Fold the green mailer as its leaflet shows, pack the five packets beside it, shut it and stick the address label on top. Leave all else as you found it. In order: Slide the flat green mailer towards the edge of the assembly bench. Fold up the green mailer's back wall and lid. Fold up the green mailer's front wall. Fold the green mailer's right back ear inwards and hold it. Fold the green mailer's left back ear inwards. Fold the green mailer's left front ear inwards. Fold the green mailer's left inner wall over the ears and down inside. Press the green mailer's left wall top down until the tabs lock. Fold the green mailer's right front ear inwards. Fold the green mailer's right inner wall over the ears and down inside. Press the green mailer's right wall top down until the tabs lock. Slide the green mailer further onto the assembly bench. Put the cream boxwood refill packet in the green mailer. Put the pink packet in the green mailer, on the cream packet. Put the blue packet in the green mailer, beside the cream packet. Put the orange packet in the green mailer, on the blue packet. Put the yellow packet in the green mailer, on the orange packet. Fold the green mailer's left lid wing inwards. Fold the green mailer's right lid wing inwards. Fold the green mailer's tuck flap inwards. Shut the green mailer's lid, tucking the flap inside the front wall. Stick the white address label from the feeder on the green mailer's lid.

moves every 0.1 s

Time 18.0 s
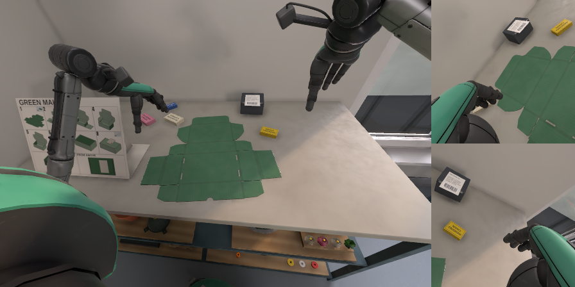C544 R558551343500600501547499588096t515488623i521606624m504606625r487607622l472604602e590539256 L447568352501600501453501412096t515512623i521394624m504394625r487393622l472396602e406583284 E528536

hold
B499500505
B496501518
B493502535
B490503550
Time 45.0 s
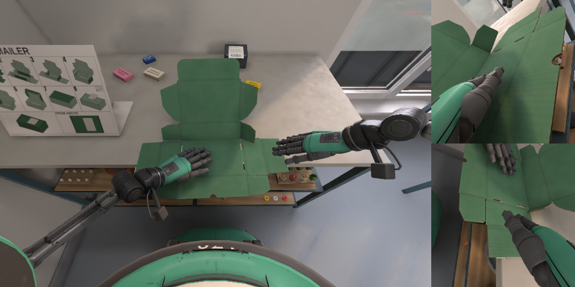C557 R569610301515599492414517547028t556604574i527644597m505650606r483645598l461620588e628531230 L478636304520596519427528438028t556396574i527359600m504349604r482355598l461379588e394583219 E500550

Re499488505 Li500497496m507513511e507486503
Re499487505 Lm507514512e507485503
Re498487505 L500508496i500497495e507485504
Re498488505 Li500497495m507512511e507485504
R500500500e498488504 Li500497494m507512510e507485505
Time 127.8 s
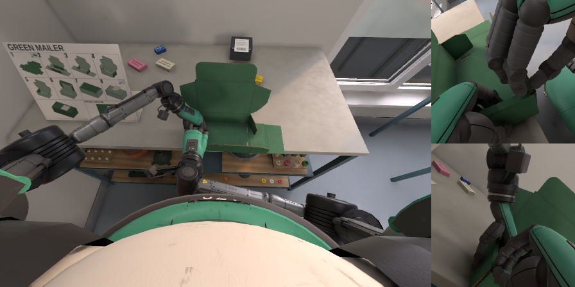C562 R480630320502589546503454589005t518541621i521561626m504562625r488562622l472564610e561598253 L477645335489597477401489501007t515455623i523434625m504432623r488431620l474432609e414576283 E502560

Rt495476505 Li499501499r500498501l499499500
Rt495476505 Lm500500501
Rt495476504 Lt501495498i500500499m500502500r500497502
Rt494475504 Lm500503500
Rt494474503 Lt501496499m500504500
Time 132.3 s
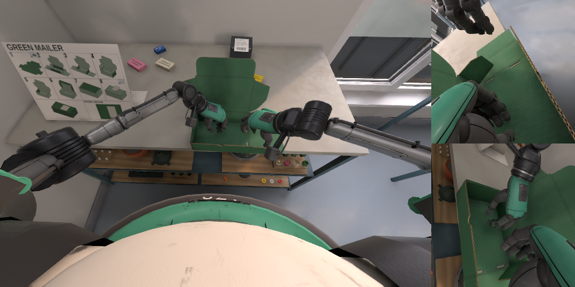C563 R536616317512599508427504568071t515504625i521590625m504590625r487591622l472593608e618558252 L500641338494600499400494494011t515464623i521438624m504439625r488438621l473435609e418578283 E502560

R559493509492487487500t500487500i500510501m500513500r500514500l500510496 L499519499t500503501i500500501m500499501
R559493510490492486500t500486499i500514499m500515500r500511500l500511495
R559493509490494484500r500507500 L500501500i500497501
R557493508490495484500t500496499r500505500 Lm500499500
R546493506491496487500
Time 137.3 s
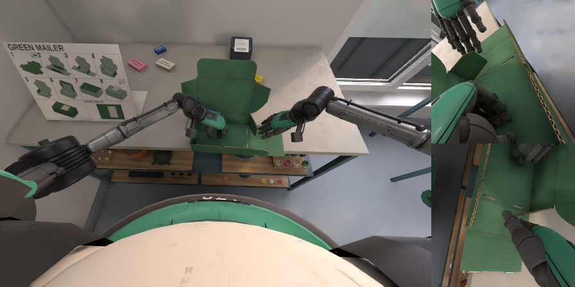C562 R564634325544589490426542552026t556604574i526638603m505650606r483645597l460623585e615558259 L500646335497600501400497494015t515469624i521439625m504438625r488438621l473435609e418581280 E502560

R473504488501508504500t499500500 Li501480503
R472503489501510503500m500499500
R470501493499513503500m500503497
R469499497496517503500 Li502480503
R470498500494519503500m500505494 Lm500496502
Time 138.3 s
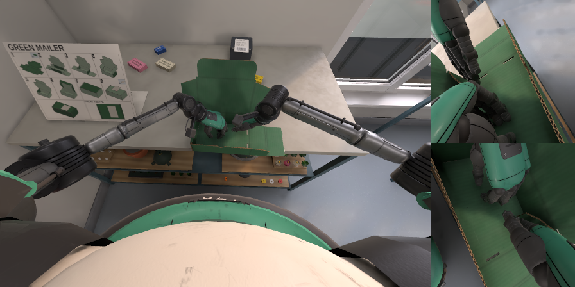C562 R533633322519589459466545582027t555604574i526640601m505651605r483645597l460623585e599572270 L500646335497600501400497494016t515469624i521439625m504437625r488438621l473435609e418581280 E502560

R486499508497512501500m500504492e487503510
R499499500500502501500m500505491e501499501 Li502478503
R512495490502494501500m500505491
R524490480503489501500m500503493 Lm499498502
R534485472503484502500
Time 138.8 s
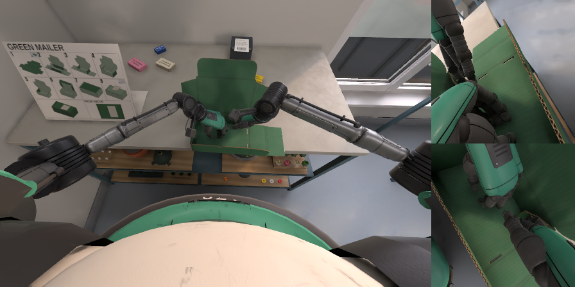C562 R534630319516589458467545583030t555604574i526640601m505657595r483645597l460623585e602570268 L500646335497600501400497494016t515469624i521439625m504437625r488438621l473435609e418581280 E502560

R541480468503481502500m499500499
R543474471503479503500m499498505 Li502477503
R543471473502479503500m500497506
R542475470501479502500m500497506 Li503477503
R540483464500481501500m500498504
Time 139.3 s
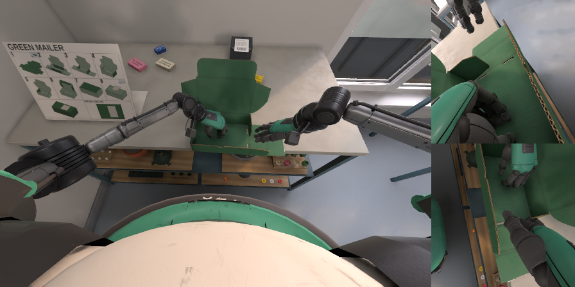C562 R553619305525592471440538571029t555604574i526640601m504655599r483645597l460623585e622551248 L500646335497600501400497494016t515469624i521439625m504437625r488438621l473435609e418581280 E502560

R536494457499484499500m500498504
R531502455498488499500m500499502 Li503476503
R523505462497491499500 Lm500498502
R516504474498494499500
R508503488
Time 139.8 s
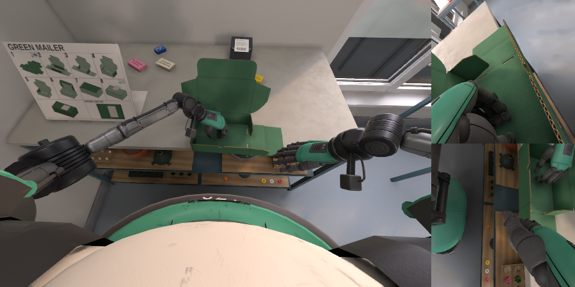C562 R569617284533592477425540553028t555604574i526640601m504653602r483645597l460623585e628529231 L500646335497600501400497494016t515469624i521438625m504437626r488438621l473435609e418581280 E502560

Lm500499501
R501501501499500500500
hold
R501500502
R499504503
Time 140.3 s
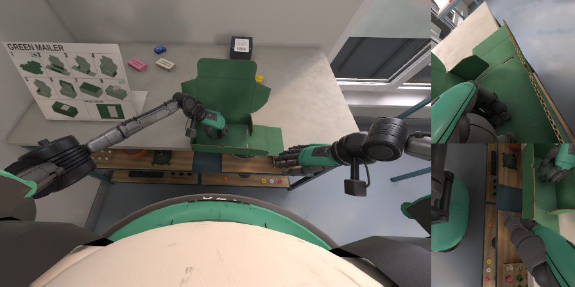C562 R570618282533591477425541553028t555604574i526640601m504653602r483645597l460623585e628528231 L500646335497600501400497494016t515469624i521438625m504437626r488438621l473435609e418581280 E502560

R492517505499501500500 Li502476502
R486531506499502499500
R481541508499502499500
R481539511500504499500
R485522518500509499500 Li501477503
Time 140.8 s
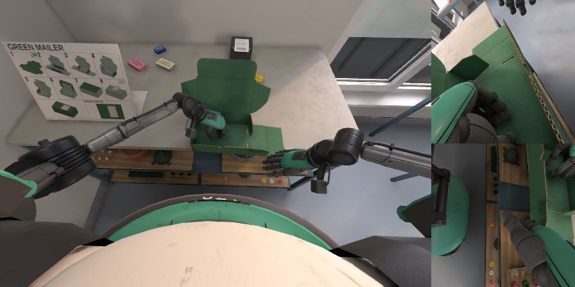C562 R563633285533591474428542555028t555604574i526640601m504653602r483645597l460623585e625545239 L500646335497600501400497494017t515469624i521437625m504437625r488438621l473435609e418581280 E502560

R491504524499511498500 Lm501500501
R498496529498503497500e492514519
R502496530497494497500
R503496531498488497500r499500500
R501497530498485497500 Li502478503
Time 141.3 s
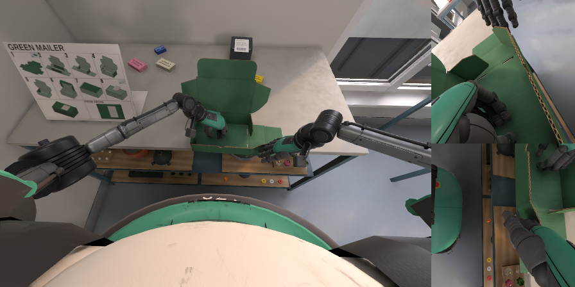C562 R561633299538588471430548553028t555604574i526641601m504653602r484644598l460623585e621554248 L500646335497600501400497494016t515469625i521437625m505438626r488438621l473435609e418581280 E502560

R498496530499483497500 Lm500499500
R495496530499482498500r498501499 Lm499499500
R493496529499481498500 Li502478503
R490496528498480497500m499502498r500501499
R485495525496480496500
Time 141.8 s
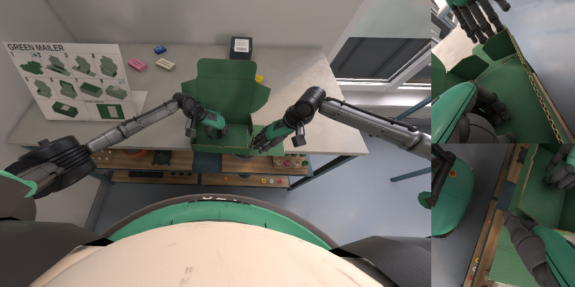C562 R559630314550585483419553526027t555604574i526641601m505651604r482645597l460623585e613561261 L500646335497600501400497494016t515469625i521437625m504438625r488438621l473435609e418581280 E502560

R481493523493480494500m499503497r501500500
R478492520492479493500m499503496 Li502478503
R475492517492478493500i501504494 Li502479503
R472492512492477493500i501506492m500500499
R475494508493478493500i502506491m501499501
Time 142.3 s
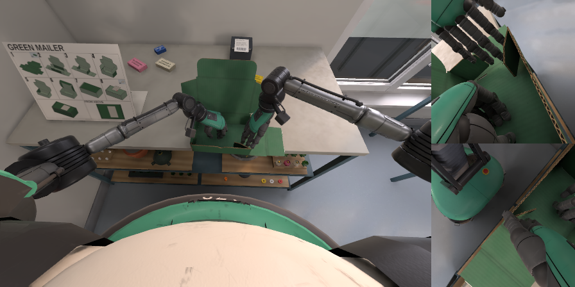C562 R548626324565576494424564487028t555604574i525639602m504654600r482645597l460623585e597565278 L500646335497600500400497494016t515469625i521438625m504438625r488438621l473435609e418581280 E502560

R485497504496486495500i503506492
R498499503499497500500i504506492
R511499506504505505500i505506491 Lm500500501
R522496508507511509500i506506491
R534490501508517514500i504504492 Li502480503
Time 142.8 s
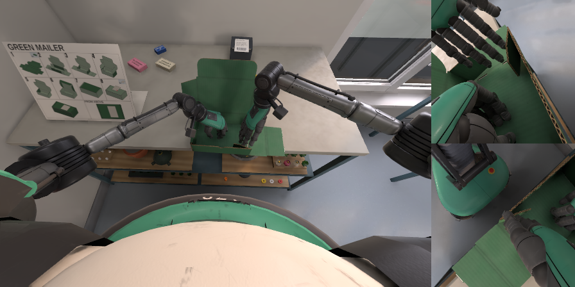C562 R549624327564577499424563486030t555604574i527643598m505653602r482645597l460623585e597564279 L500646335497600501400497494016t515469625i521438625m504438625r488438621l473435609e418581280 E502560

R540486490508521517500i502500497
R541487480507523518500i500501497e552476446 Lm501500500
R536494472506524517500i498499502 Li501480503
R528505461505526514500i498498503
R522516452503527511500i498498504
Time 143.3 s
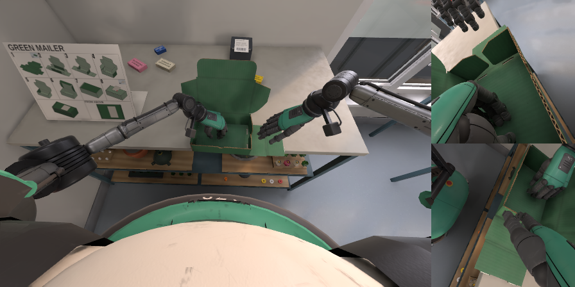C562 R566621314536593490412537528030t555604574i527644595m505653602r482645597l460623585e621551251 L500646335497600501400497494016t515469625i521438625m505438625r488438621l473435609e418581280 E502560

R520520448502528510500i499499502
R519523448502528510500 Lm499499500
R515527451503528509500
R508534457503526507500
R497544467501522505500
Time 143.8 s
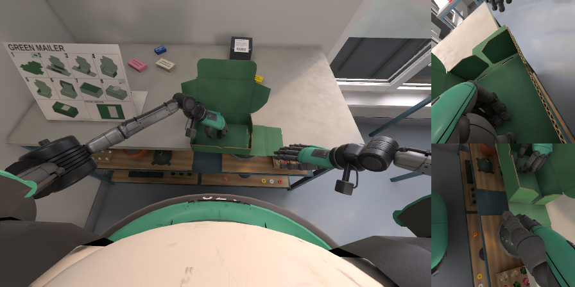C562 R573634288513598483432521570030t555604574i526643597m505653602r483645597l460623585e628530231 L500646335497600501400497494016t515469625i521438625m504437625r488438621l473435609e418581280 E502560

R489549477500519503500 Li502481503m500501500
R488543485500515501500
R491531491500510500500
R496516497500505500500
Li502481503
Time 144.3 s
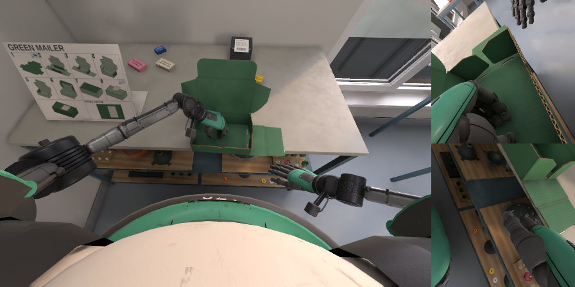C562 R568653279506598481449520584030t555604574i526643597m505653602r483645597l460623585e627542232 L500646335497600501400497494016t515469625i521438625m504438625r488438621l473435610e418581280 E502560

hold
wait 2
Lm500499500
R501500503
hold
hold
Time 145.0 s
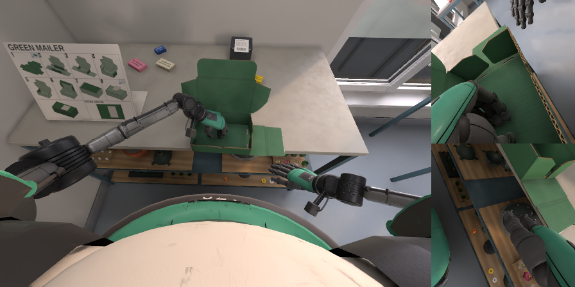C562 R568652280506598481449520584030t555604574i526643597m505653602r483645597l460623585e627542233 L500646335497600501400497494016t515469625i521438625m504438625r488438621l473435609e418581280 E502560

Li502482503
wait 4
Re500502496
hold
Re499504494
hold
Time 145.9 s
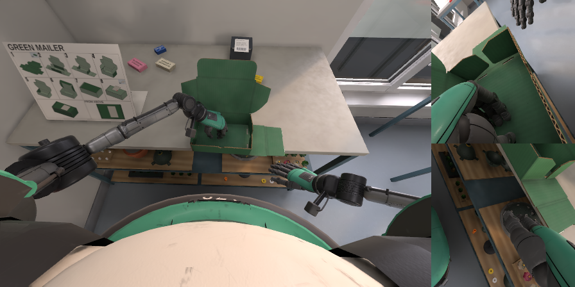C562 R568652280506598481449519584030t555604574i526643597m505653602r483645597l460623585e626543231 L500646335497600501400497494016t515469625i521438625m504438625r488438621l473435609e418581280 E502560

Re499504493
hold
Re499505491
Re498507490 Li502483503
Re497509488
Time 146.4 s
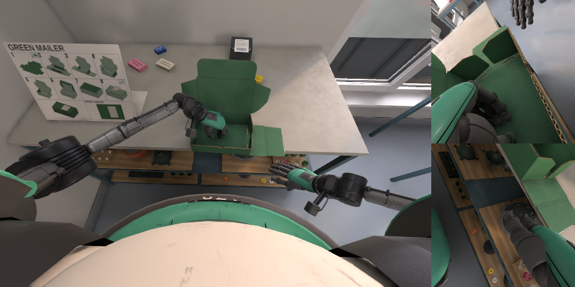C562 R568653280506598481449520584030t555604574i526643597m505653602r483645597l460623585e626545227 L500646335497600501400497494016t515469625i521438625m504438625r488438621l473435609e418581280 E502560

R501500502e497508487
Re496510485
Re495511484
Re493514480
Re490517476 Li501483504
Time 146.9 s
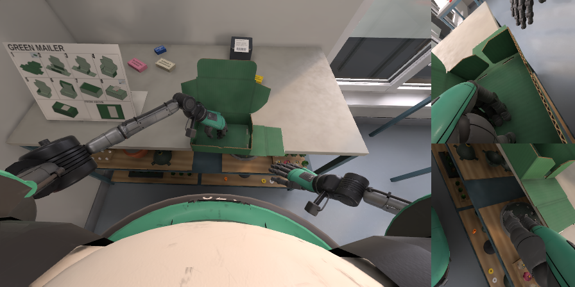C562 R568652280506598481449519584030t555604574i526643597m505653602r483645597l460623585e624550219 L500646335497600501400497494016t515469625i521438625m504438625r488438621l473435610e418581280 E502560

Re487520473
Re485521472
Re481523472
Re478524472 Li502481502
Re474525472
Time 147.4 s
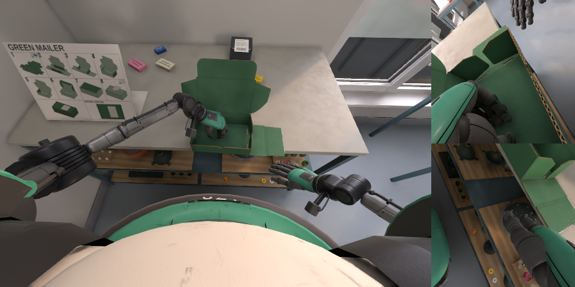C562 R568652280506598481449519584030t555604574i526643597m505653602r483645597l460623585e615561205 L500646335497600501400497494015t515469625i521439626m504438625r488438621l473435609e418581280 E502560

Re471526474 Li502481502
R500502503e469526478
R497510510501501500500e475526493 Li502481503
R493518519502502501500e483524507
R490514525504501503500
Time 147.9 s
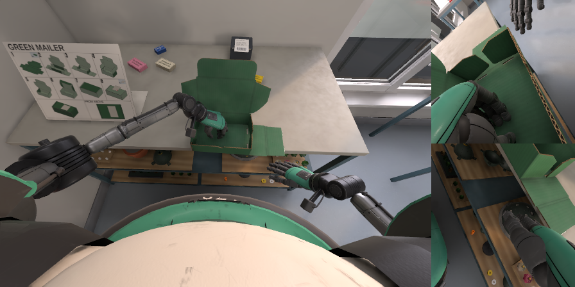C562 R567656284505598482450518585030t555604574i526643597m505653602r483645597l460623585e602574198 L500646335497600501400497494016t515469625i521438625m504438625r488438621l473435609e418581280 E502560

R491503527507497504500
R501491521510488507500
R513483516512480509500e535471518 Li502481503
R519482517512475509500e534471524
R519486521509473507500e522484527
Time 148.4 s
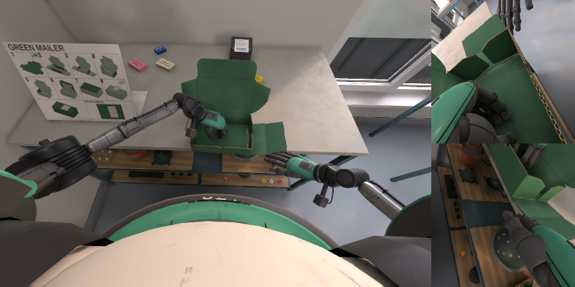C562 R568652294496600499429498570030t555604574i526643597m505653602r484644599l460623585e611569208 L500646335497600501400497494016t515469625i521438625m504438625r488438621l473435609e418581280 E502560

R516487525507473505500r498502498
R511485526506474504500
R504482528503477503500m497502498
R497479531500481500500r500499500
R490479530499485498500m496503497
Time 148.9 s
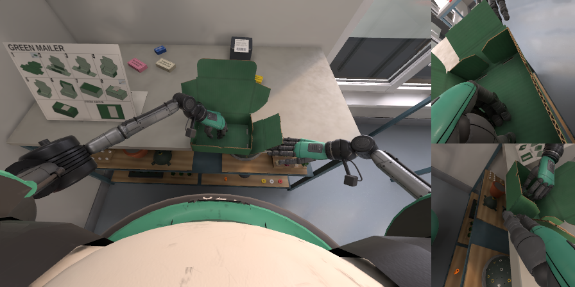C562 R572644307491600503406490533029t555604574i526643597m505651604r482645597l460623585e614571224 L500646335497600501400497494016t515469625i521438625m504438625r488438621l473435609e418581280 E502560

R484481526498488496500m497503496r501500500
R476483521498491494500m498504496
R474486515498496493500m499504495
R490491504498505495500 Li501480503
R511495493498514498500m500504495
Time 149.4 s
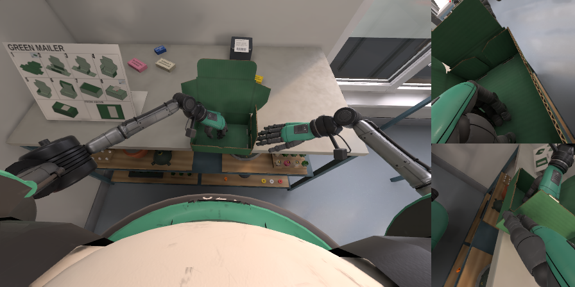C562 R564636315501600499403501523029t555604574i526643597m503653603r483645597l460623585e613573235 L500646335497600500400497494016t515469625i521438625m504438625r488438621l473435609e418581280 E502560

R527498484498522498500m500504495
R533498482497527498500
R529496488496529499500m501502496 Li502480503
R522493496496529500500
R514492503496528502500m501498502
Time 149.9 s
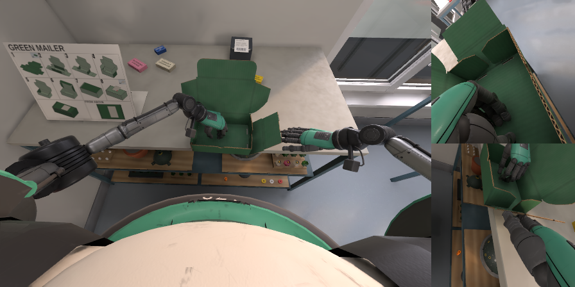C562 R577634308501600493424505564031t555604574i526643597m504656598r483645597l460623585e621559222 L500646335497600501400497494016t515469625i521438625m504438625r488438621l473435609e418581280 E502560

R509491508496528504500m501497504
R506491511496529505500
R504491512496528504500
R503492511497523504500
R503494509498517503500 Li502480503
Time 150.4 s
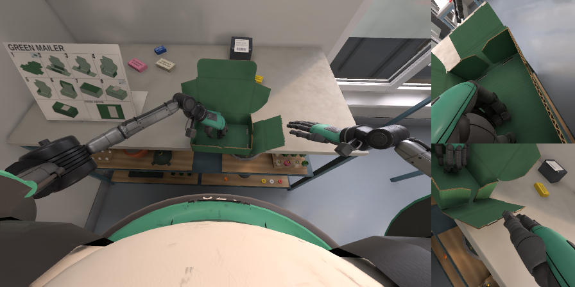C562 R580629313488599490462505593030t555604574i526643597m505653602r483645597l460623585e620559218 L500646335497600501400497494016t515469625i521438625m504438625r488438621l473435609e418581280 E502560

R501497505498509501500
hold
R500501501500500500500
R501501501
hold
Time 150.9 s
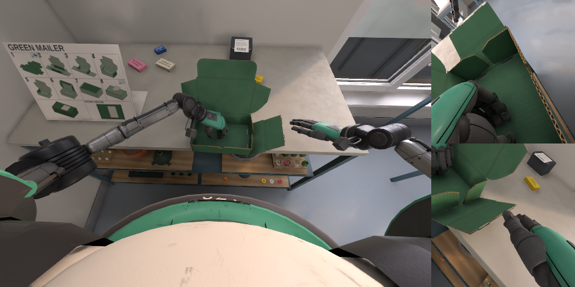C562 R580628313486598490470505595030t555604574i526643597m505653602r483645597l460623585e620560217 L500646335497600501400497494016t515469625i521438625m504438625r488438621l473435609e418581280 E502560

hold
Rt511492504i499496505m500498502r500499501
Rt523467521i497484515m499487511r501494506l501499501
Rt514437539i496474522m499473519r502482515l504495506
Rt480414546i496473519m499465518r504473520l508489512
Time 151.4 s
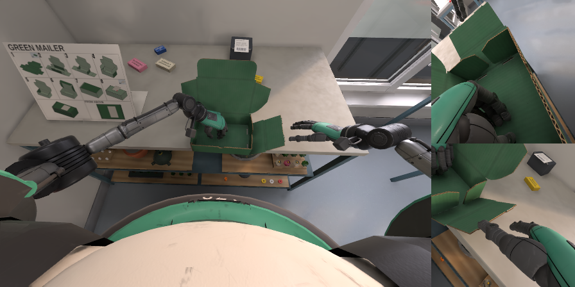C562 R580628313486599490470505595052t577562602i523625615m504634617r484634608l462620589e620560218 L500646335497600501400497494016t515469625i521438625m504438625r488438621l473435609e418581280 E502560

Rt441413531m500470512r504472517l509488512
Rt445443513i498486507m500481506r502482509l508487511
Rt466469499m500489502r501488504
Rt489489497l502495504
R498501502500501500500t495502500i500497501m500494500r500494501l501497502
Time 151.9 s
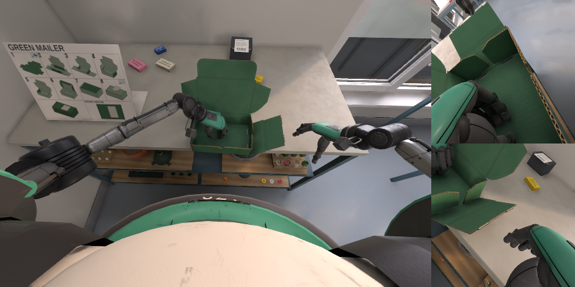C562 R580628313486599490470505595096t518489623i521606624m504607625r487608621l471604603e620560218 L500646335497600501400497494016t515469625i521438625m504438625r488438621l473435609e418581280 E502560

R487505505499508502500t497504501i500493501m500494500r500493501l501496502 Li502479503
R474508508499515503500t498504501i500494501l501498501
R466507508502519504500t499503501i500497501m501500500r500495500l500498501
R464504506504519503500t500509501i500497501m500499500r500498500
R463502502506519503500t500501500i500498500l500501500
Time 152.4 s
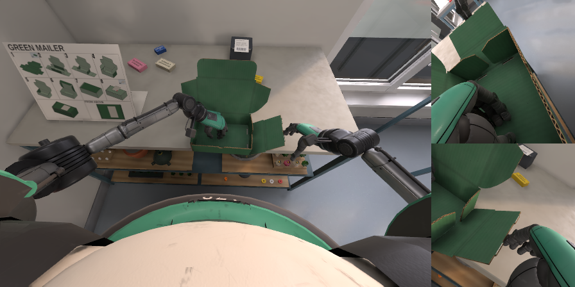C562 R565631316479598498497502600087t515498626i521599626m504602625r487600622l472600604e611573216 L500646335497600501400497494016t515469625i521438625m504438625r488438621l473435609e418581280 E502560

R463500501508518503500t500497499i500501500r500502500l500501500
R463499500509517501500i501504499 Li502480503
R463500501510516499500i501504499r500501500
R462500502511515498500
R462501502512513497500i500501500
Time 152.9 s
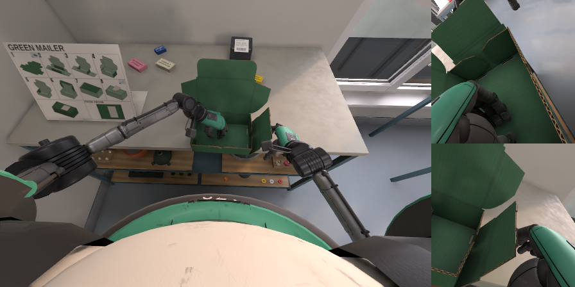C562 R546630318480596522527484595094t515493624i521602625m504601625r487602622l472601604e585591206 L500646335497600501400497494016t515469625i521438625m504438625r488438621l473435609e418581280 E502560

R462503502511512494500
R463504504509510492500t500503500i500495501m500497500r500497500e447511492
R472500508507502491500t500505500i500493500m500495500r500495500l500495502e479507506
R483497510504493491500t500508500i500492500m500493500r500493500l500492504e505505514
R486498508502486491500t500505500e516503515
